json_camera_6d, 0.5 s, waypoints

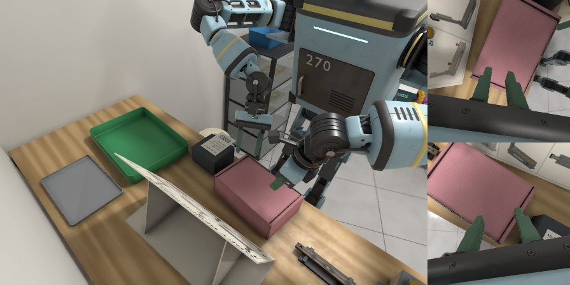R 109 24 807, -15 97 18, -99 -15 -3, 50. L 169 103 661, -28 56 78, 61 -52 60, 24. Base. Camera 704, 0 -74 -67
{"right": {"position": [0.109, 0.024, 0.807], "rotation": [0.005, 0.179, -0.984, -0.989, -0.147, -0.032], "gripper": 0.050}, "left": {"position": [0.169, 0.103, 0.661], "rotation": [-0.740, -0.645, 0.191, 0.609, -0.522, 0.597], "gripper": 0.024}, "base": [0.000, 0.000, 0.000]}

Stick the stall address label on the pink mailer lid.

{"right": {"position": [0.064, -0.046, 0.866], "rotation": [0.540, 0.071, -0.839, -0.840, -0.025, -0.542], "gripper": 0.039}, "left": {"position": [0.169, 0.104, 0.662], "rotation": [-0.741, -0.644, 0.192, 0.610, -0.524, 0.595], "gripper": 0.024}, "base": [0.000, 0.000, 0.000]}
